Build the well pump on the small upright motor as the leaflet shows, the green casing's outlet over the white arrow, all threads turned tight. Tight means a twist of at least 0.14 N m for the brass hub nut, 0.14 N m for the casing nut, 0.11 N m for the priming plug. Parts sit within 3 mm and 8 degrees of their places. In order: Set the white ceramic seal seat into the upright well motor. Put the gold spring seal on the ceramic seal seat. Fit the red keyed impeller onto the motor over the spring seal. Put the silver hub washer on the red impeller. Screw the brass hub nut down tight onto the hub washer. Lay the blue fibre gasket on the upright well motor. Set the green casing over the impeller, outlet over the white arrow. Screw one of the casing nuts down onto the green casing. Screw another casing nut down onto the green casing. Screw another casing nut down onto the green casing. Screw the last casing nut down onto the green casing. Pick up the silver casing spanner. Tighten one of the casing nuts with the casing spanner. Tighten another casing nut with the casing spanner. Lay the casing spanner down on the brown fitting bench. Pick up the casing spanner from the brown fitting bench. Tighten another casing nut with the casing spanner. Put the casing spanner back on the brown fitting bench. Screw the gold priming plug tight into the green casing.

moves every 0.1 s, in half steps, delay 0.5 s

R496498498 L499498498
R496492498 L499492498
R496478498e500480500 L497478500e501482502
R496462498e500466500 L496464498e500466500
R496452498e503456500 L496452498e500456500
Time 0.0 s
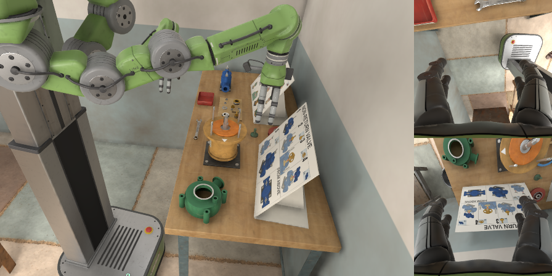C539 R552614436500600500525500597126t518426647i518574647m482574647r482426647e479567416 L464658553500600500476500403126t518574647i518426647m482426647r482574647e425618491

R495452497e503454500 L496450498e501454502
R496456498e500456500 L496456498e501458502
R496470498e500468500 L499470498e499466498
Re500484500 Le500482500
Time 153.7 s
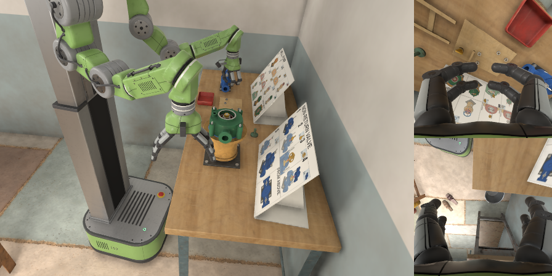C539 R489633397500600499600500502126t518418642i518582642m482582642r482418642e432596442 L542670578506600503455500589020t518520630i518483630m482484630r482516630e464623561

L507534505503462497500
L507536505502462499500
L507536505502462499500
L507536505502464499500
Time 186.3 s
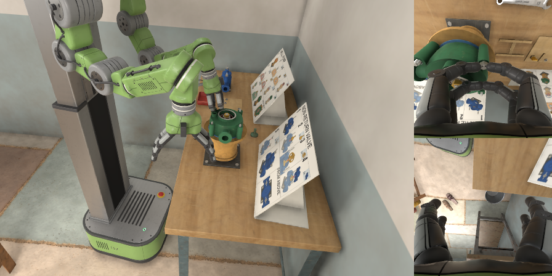C539 R489633397500600499600500503126t518418642i518582642m482582642r482418642e432596442 L520656497528596491529500596007t518512630i518489630m482494628r482506628e445625547

L487502501497618500500i500510495
L487502503497618500500
L488502508497620500500
L489502509497618500500
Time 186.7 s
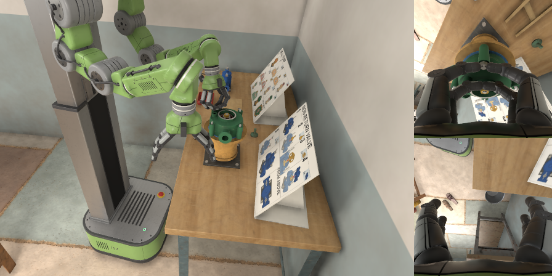C539 R489633397500600499600500503126t518418642i518582642m482582642r482418642e432596442 L517656495511596473592501539007t518512630i518489630m482494627r482506628e449622547

L491502511497618500500
L493502514497618500500
L496502514497618500500
L499502514499618498500
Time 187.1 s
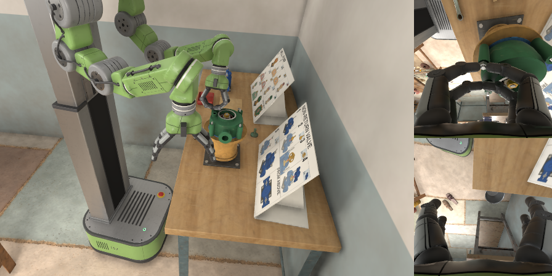C539 R490633397500600499600500503126t518418642i518582642m482582642r482418642e432596442 L514656495485595473589501455007t518512630i518488630m482494627r482506628e457614544

L500502516500618500500
L503502516498620501500
L505502514498612501500
L501500510500568500500e492492491
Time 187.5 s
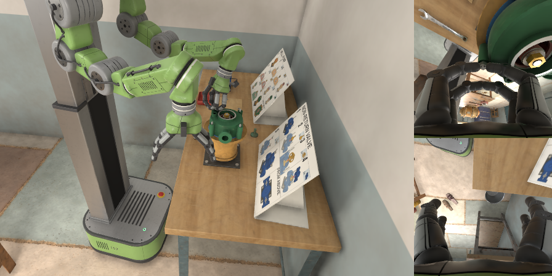C539 R490633397500600499600500503126t518418642i518582642m482582642r482418642e432596442 L512656498469595493523500403008t518512630i518488630m482494627r482506628e464601538

L497500508500524500500e496504498
Le500504500
hold
Lt500496498i499507496m500502499r500498499
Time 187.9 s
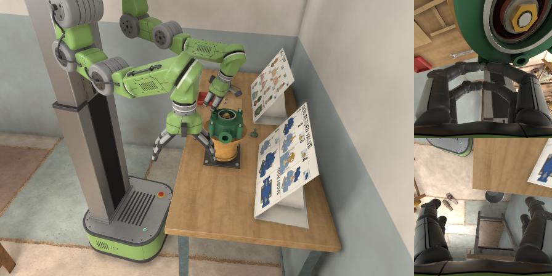C539 R490633397500600499600500503126t518418642i518582642m482582642r482418642e432596442 L513656501475595518440500420008t518512631i518488631m482494627r482506628e465592533

Lt500499500i500503499m500501500r500499500
Lt500501500i500499500m500499500r500501500
Lt500502500m500499500r500501500
Lt500502500i500498500m500498500r500502500
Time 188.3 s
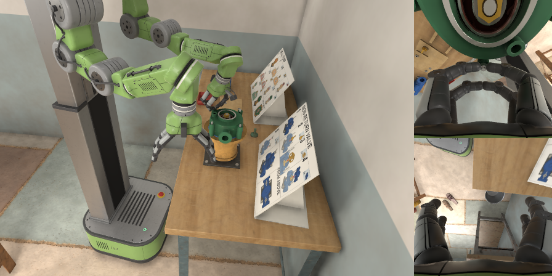C539 R490633397500600499600500503126t518418642i518582642m482582642r482418642e432596442 L513656502479595523425500434007t518512630i518489631m482494628r482507628e464592533

Lt500503500i500497500m500497500r500503500
Lt500505500i500494500m500493500r500507500
Lt500505500i500494500m500493501r500507501
Lt500502500m500494502r500506502
Lt500499500i500499500m500496502r500504502
Li500501500
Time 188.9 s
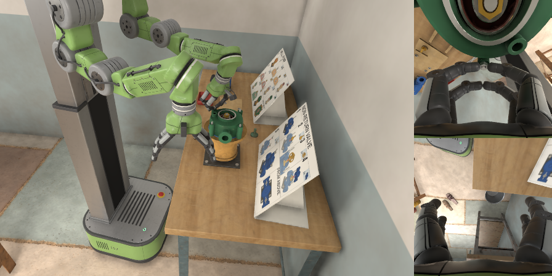C539 R490633397500600499600500503126t518418642i518582642m482582642r482418642e432596442 L513656502479595523425500434011t518515630i518487630m482491628r482509628e464592533

hold
hold
L500476500500496500500t500501500i500499500m500498500r500502500
L508454501500488500500
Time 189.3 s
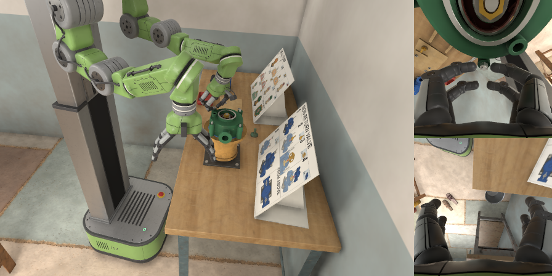C539 R490633397500600499600500503126t518418642i518582642m482582642r482418642e432596442 L513657502479595523425500434020t518518630i518481630m482484630r482516630e464592533

L541458501499468498500
L573478508499446498500
L575508538497424497500
L562532568499408496500
L543542582500398494500
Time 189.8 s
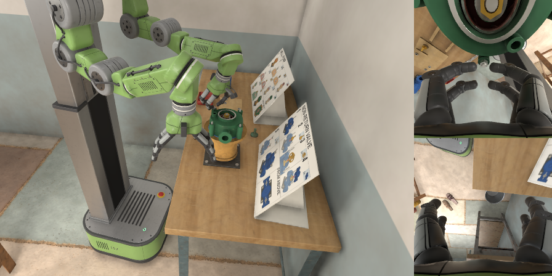C539 R490633397500600499600500503126t518418642i518582642m482582642r482418642e432596442 L514652502478595522428500431020t518518630i518482630m482482630r482518630e465589533

L530540583499396493500
L520538578501396492500e484554551
L517536571503396495500
L514534565505394496500
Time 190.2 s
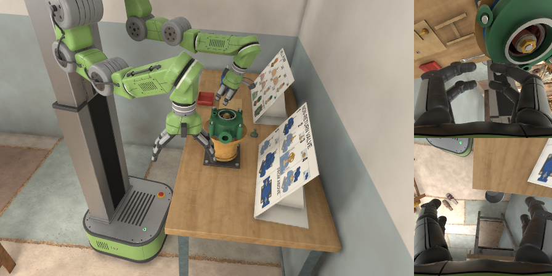C539 R490633397500600499600500503126t518418642i518582642m482582642r482418642e432596442 L529652508471595508474500404021t518518630i518481630m482482630r482519630e476593536

L514534562505394496500
L510534560505396496500
L506532559506396498500
L505532557506394498500
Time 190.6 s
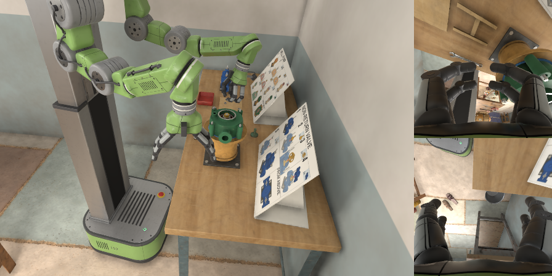C539 R489632398500600499600500503126t518418642i518582642m482582642r482418642e432596442 L535661525478597487551500414021t518518630i518481630m482481630r482519630e473605547

L506532556507396499500
L512532553506396500500
L519534552506394500500
L526534551505394503500
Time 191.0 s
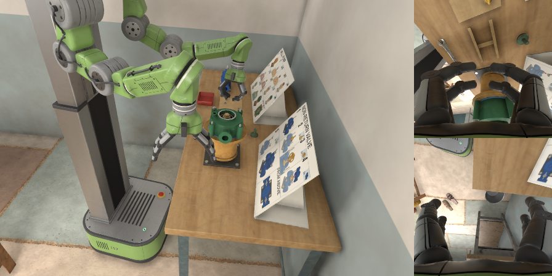C539 R490633397500600499600500503126t518418642i518582642m482582642r482418642e432596442 L538669538494598479597501476021t518518630i518481630m482481630r482519630e465617554

L529534552505396503500
L533536556505394503500
L533536559503394503500
L536538562501394504500
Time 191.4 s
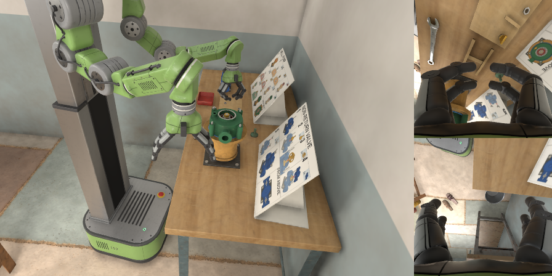C539 R490632398500600499600500503126t518418642i518582642m482582642r482418642e432596442 L541676550509598485585501553021t518518630i518481630m482481630r482519630e459623556

L538542565501396504500
L541546568503402503500
L539548566501414502500
L531542550500442500500
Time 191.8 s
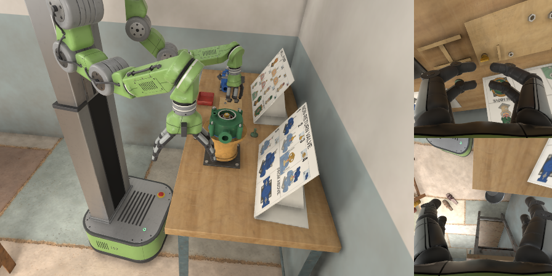C539 R490633397500600499600500503126t518418642i518582642m482582642r482418642e432596442 L549684562513599497521501598021t518518630i518481630m482481630r482519630e464625557

L516534531500470500500
L505518514500488500500
L498504504
hold
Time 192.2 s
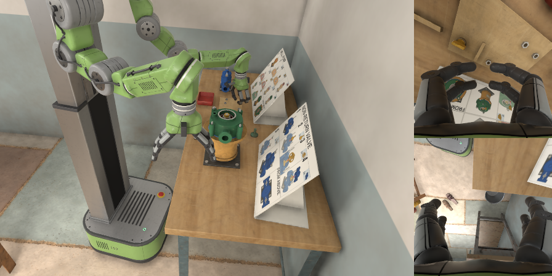C539 R490633398500600499600500503126t518418642i518582642m482582642r482418642e432596442 L558695577509599505450500587021t518518630i518481630m482481630r482519630e477622562

hold
hold
hold
hold
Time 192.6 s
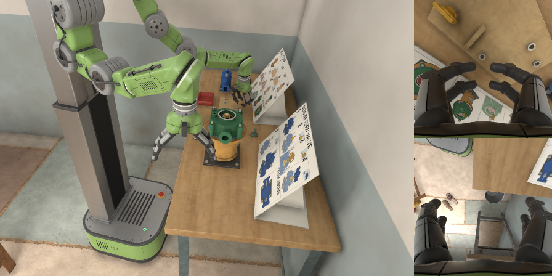C539 R490633398500600499600500503126t518418642i518582642m482582642r482418642e432596442 L560700582507600506439500579021t518518630i518481630m482481630r482519630e481619564

L499498498
L499498498
hold
hold
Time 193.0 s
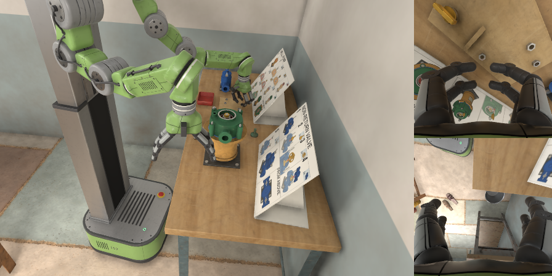C539 R490633398500600499600500503126t518418642i518582642m482582642r482418642e432596442 L560700581508600506439500579021t518518630i518481630m482481630r482519630e481620563

L497516500
L499534498500500497500
L499536498e511490501
L497528500t500497500i500503500m500502500r500498500
L497514500t500495500i500505500m500504500r500496500
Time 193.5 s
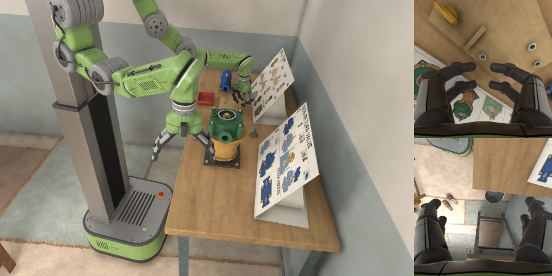C539 R490633398500600499600500503126t518418642i518582642m482582642r482418642e432596442 L560700581508600506439500579021t518518630i518481630m482481630r482519630e481619563

Lt500495500r500496500
Li500505500m500504500r500496500
Lt500498500i500505500m500504500r500496500
Lt500502500i500500501m500504500r500496500
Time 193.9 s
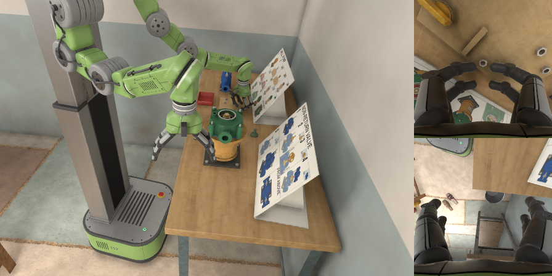C539 R490632398500600499600500503126t518418642i518582642m482582642r482418642e432596442 L561707581508599506439500579020t518518630i518482630m482482630r482518630e484618564

Li500499500m500504500r500496500
Lm500504501r500496501
Lm500504500r500496500
Lm500505500r500495500
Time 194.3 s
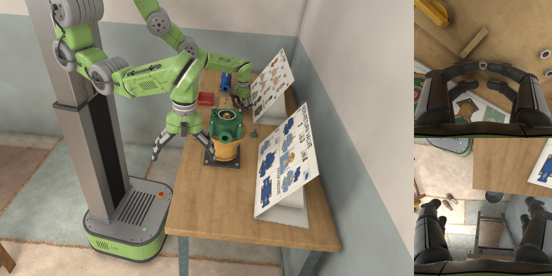C539 R490633398500600499600500503126t518418642i518582642m482582642r482418642e432596442 L560708581509599506439500579010t518513630i518487631m482486630r482514630e484618564

Lt500499500m500503500r500497500
Lt500497499i500504498m500502498r500497498
Lt500496499i500505498m500503497r500496497
hold
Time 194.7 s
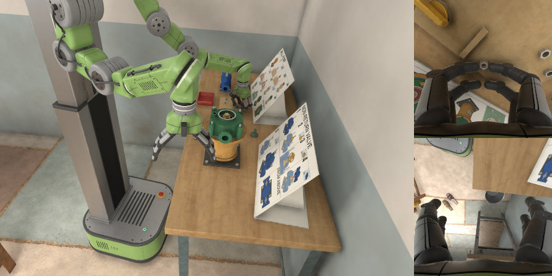C539 R490633398500600499600500503126t518418642i518582642m482582642r482418642e432596442 L560708581509599506439500579012t518515630i518487630m482491631r482509631e483618564

Lm500503499
Lt500497499i500504499
hold
Lm500504499
hold
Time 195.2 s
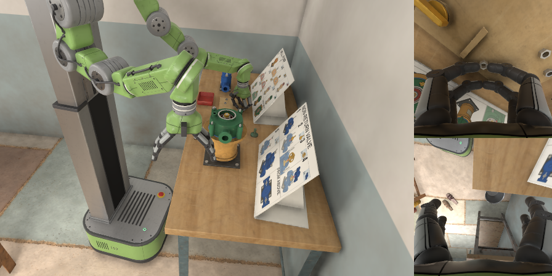C539 R490633398500600499600500503126t518418642i518582642m482582642r482418642e432596442 L560708581509599506439500579009t518513630i518488630m482493629r482506630e483618564

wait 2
L500496500
L500494500
L498492501
L497490500
L496484498t500497499i500504498r500496498
L495472494m500504498
L494458484
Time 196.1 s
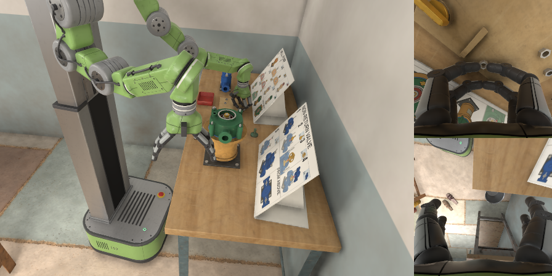C539 R490633398500600499600500503126t518418642i518582642m482582642r482418642e432596442 L561707581509599506439500579008t518512630i518488630m482494630r482506630e484618564

L491444460500496500500
L487434434500490500500
L484430415501486502500
L482428407500484503500
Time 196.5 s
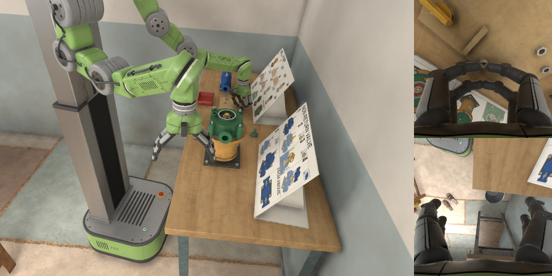C539 R490633398500600499600500503126t518418642i518582642m482582642r482418642e432596442 L560703580509599506439500579007t518512630i518489630m482494630r482506630e482619563

L482426404498480501500
L484426403498478501500
L482428404498478501500
L482428404498476501500
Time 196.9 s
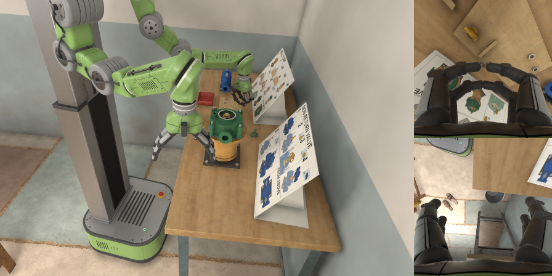C539 R490633398500600499600500503126t518418642i518582642m482582642r482418642e432596442 L558690568509599507434500575007t518512630i518489630m482494630r482506630e476621558

L481426402500476503500
L483428401500476503500
L481434397498476501500
L482442394498476501500
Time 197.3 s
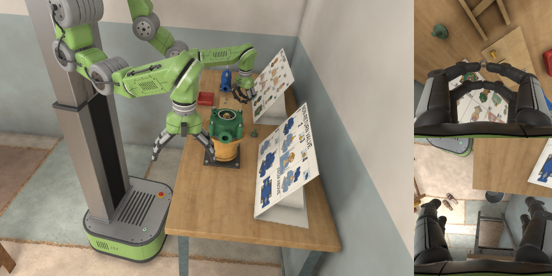C539 R490633397500600499600500503126t518418642i518582642m482582642r482418642e432596442 L555674547508599508423501564007t518512630i518489630m482494630r482506630e473620550

L480456390498476501500
L479470385498478501500
L477482382500480500500
L478492381500480500500
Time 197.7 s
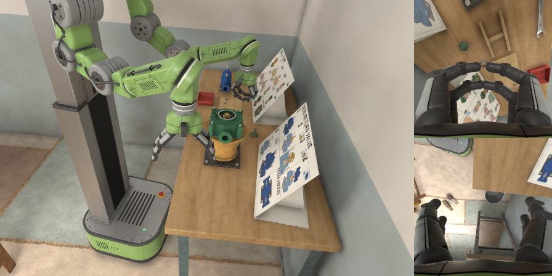C539 R490633397500600499600500503126t518418642i518582642m482582642r482418642e432596442 L551659525506599509413501549007t518512630i518489630m482494630r482506630e476615542

L479498391498484501500
L480498401497488500500
L484498424497492500500
L489498448499494498500
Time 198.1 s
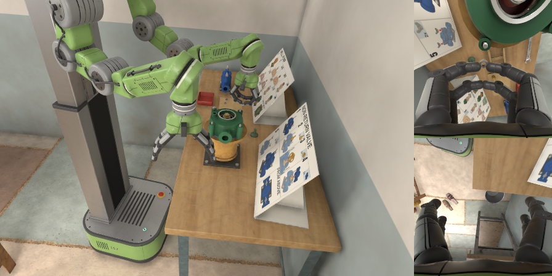C539 R490633397500600499600500503126t518418642i518582642m482582642r482418642e432596442 L547652500504599511406500534007t518512630i518489630m482494630r482506630e479610530

L495498476
hold
L498498504497500500500
hold
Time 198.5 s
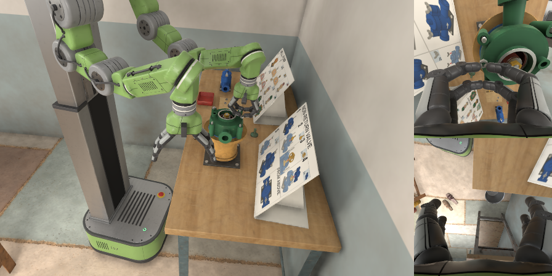C539 R490633397500600499600500503126t518418642i518582642m482582642r482418642e432596442 L543652478502599511403499524007t518512630i518489630m482494630r482506630e482605518

L497500503
L494504500497502500500
L490508498
L493512501
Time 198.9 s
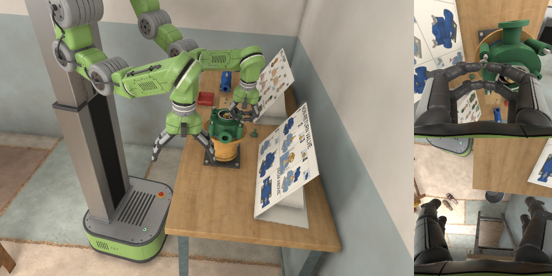C539 R490633397500600499600500503126t518418642i518582642m482582642r482418642e432596442 L543652474503599511403500522007t518512630i518489630m482494630r482506630e482604516

L497514503
L500510503
L500506503
Lt500497498i500504499
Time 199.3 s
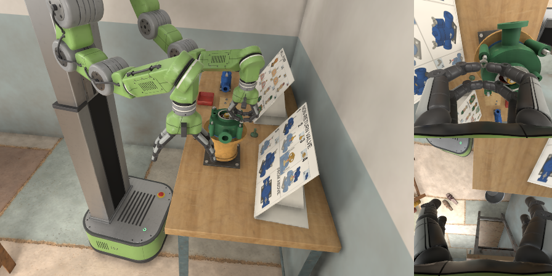C539 R490633397500600499600500503126t518418642i518582642m482582642r482418642e432596442 L542653474503600509403500523007t518512630i518489630m482494630r482506630e481605516

hold
hold
Lt500498499i500502499m500502499r500498499
L497500500501502502500t500500501i500500499m500501500r500499500
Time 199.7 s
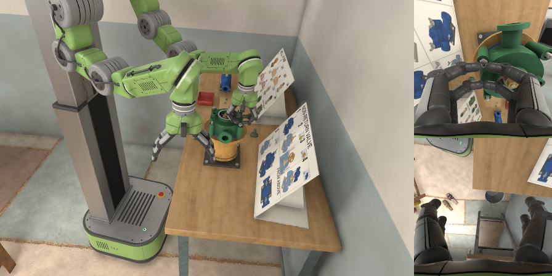C539 R490633397500600499600500503126t518418642i518582642m482582642r482418642e432596442 L542655474503600509403500523007t518512630i518489630m482494630r482506630e481606516

L497498500506510500500t500501500i500499500m500499500r500501500
L500494500510518496500t500499500i500501500m500501500r500499500
L500496500513520494500i500501500
L499500498512520495500t500498500i500502500m500500499r500500499
L498502501507514496500
L500504503503514497500
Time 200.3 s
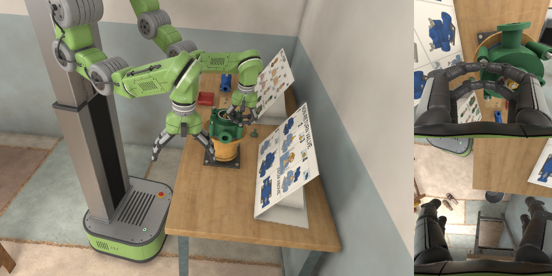C539 R490633397500600499600500503126t518418642i518582642m482582642r482418642e432596442 L542655473502599510403500525007t518512630i518488630m482494630r482507630e481605515

L503504500500550500500t500498499i500503499
L507504496500590500500t500497499i500504499
L508504493502610499500
L505504490502616499500
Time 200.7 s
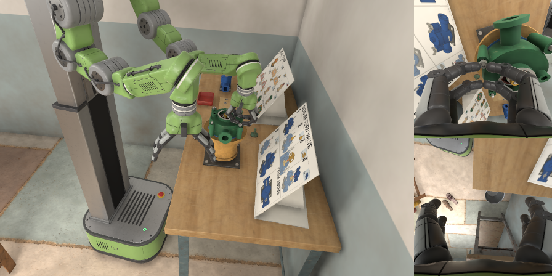C539 R490633397500600499600500503126t518418642i518582642m482582642r482418642e432596442 L542655473508598518408500538008t518512631i518488631m482493630r482507630e480604513

L501504489500616500500i500505498
L498504489500616500500t500497499i500506498
L495504488499616498500
L494504490499616498500t500497499
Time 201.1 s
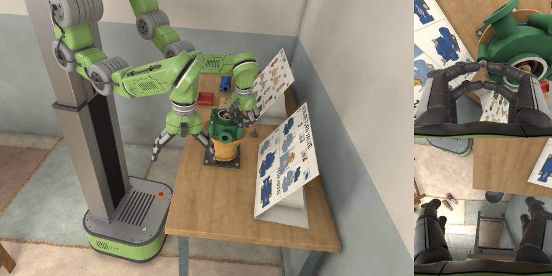C539 R490633397500600499600500503126t518418642i518582642m482582642r482418642e432596442 L544655472516598512435501576008t518512631i518488631m482493630r482508630e477608516

L489504491499616498500i500507498
L486504493499616498500t500496499
L485504498499616498500
L483506499500618500500t500496498i500508497
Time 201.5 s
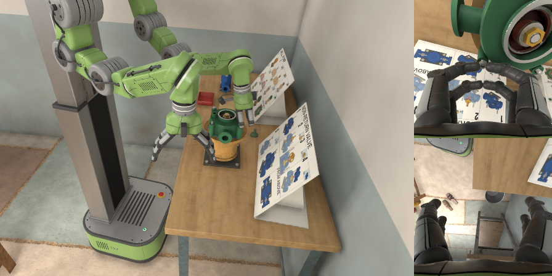C539 R490633397500600499600500503126t518418642i518582642m482582642r482418642e432596442 L545655468520598496517501599007t518511631i518488631m482493630r482508630e475611520

L483506502500618500500
L482506507499616498500
L484506509499616498500i500509496
L485506513500616500500t500495497
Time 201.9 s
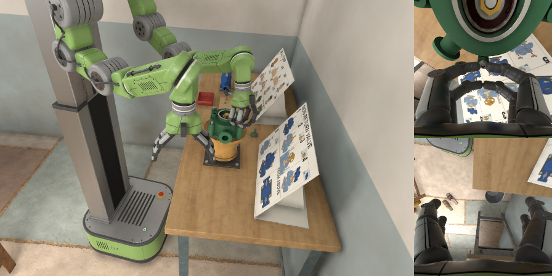C539 R490633397500600499600500503126t518418642i518582642m482582642r482418642e432596442 L543655465511598481586500551007t518512631i518488631m482493630r482508630e477609523

L488504516500616500500
L490504516500614500500i500509496
L493504519500616500500t501494497
L496504520498616501500i500510495
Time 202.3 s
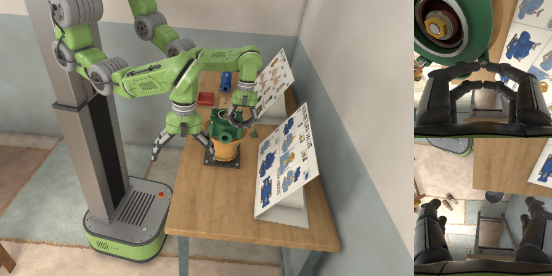C539 R489633397500600499600500503126t518418642i518582642m482582642r482418642e432596442 L539655464493598480594499466007t518512631i518488631m482493630r482508630e481603521

L499504520500616500500
L501506520500616500500t500494497
L506504519500616500500
L507504518500608500500i500511494e495486486
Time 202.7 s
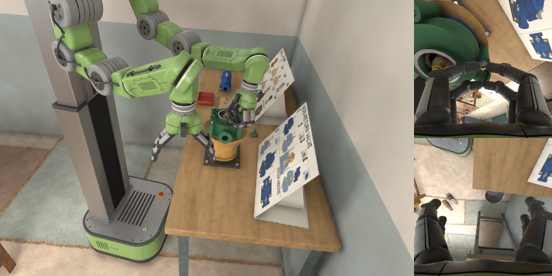C539 R490633397500600499600500503126t518418642i518582642m482582642r482418642e432596442 L536655467481598492535499406007t518512631i518488631m482493630r482508630e486594517

L505504512501568502500t500493496e498498491
L501504507501526502500
Li500511494
Lt499492496
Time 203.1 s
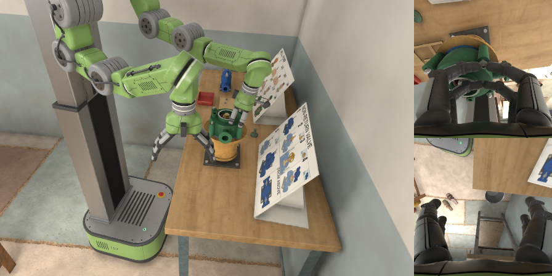C539 R490633397500600499600500503126t518418642i518582642m482582642r482418642e432596442 L536655471482598509451499413007t519512631i518488631m482493630r482508630e487587513

Lt499496496i500508494m500497500r500503500
Lt499499497i500504495m500492501r500508501
L495500504500490500500t500500498i500503495m500492501
L493494498500450500500t500500499i500502496
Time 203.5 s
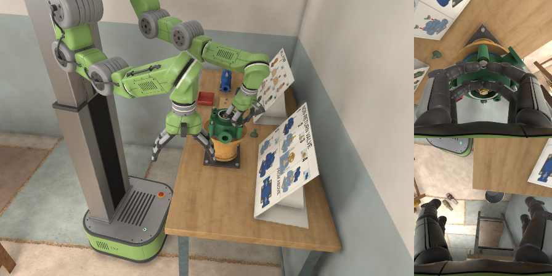C539 R490633397500600499600500503126t518418642i518582642m482582642r482418642e432596442 L538655472488598515420499441007t519512631i518488631m482493630r482508630e486586512

L490490495501408502500t500501499i500501497m500497500
L489492491501388502500t500501499i500499499
L492496488500386500500t500502501i500495503
L498498489498386501500t501502502i500495504
